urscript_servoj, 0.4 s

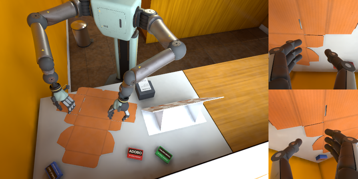R joints 98 24 -114 74 -48 6 47, 714 -105 856, 31 25 -92, -16 97 21, 59, tips 0 -39 145, 23 38 146, 0 38 146, -23 38 146. L joints 97 44 -108 93 -57 -6 51, 655 232 862, 35 -13 -93, -2 99 -15, 60, tips 0 40 145, 23 -38 147, 0 -38 147, -23 -38 147. Torso joints 676. Base. Camera 987 420 1713, -55 -15 -82, -32 95 4
servoj([1.7087, 0.4209, -1.9964, 1.2967, -0.8405, 0.1131, 0.8283]) # right
rq_move(135) # right
set_thumb([0.000, -0.039, 0.145]) # right
set_index([0.023, 0.038, 0.146]) # right
set_middle([0.000, 0.038, 0.146]) # right
set_ring([-0.023, 0.038, 0.146]) # right
servoj([1.6975, 0.7737, -1.8845, 1.6192, -1.0035, -0.0987, 0.8843]) # left
rq_move(134) # left
set_thumb([0.000, 0.040, 0.145]) # left
set_index([0.023, -0.038, 0.147]) # left
set_middle([0.000, -0.038, 0.147]) # left
set_ring([-0.023, -0.038, 0.147]) # left
set_torso([0.676])
set_base([0.000, 0.000, 0.0000])

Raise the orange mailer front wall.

servoj([1.6898, 0.3909, -1.9962, 1.2480, -0.8253, 0.1255, 0.8109]) # right
rq_move(136) # right
set_index([0.023, 0.038, 0.147]) # right
set_middle([0.000, 0.038, 0.147]) # right
set_ring([-0.023, 0.038, 0.147]) # right
servoj([1.6501, 0.7806, -1.8614, 1.5849, -0.9729, -0.1282, 0.9943]) # left
set_thumb([0.000, 0.039, 0.145]) # left
set_base([0.000, 0.000, -0.0003])
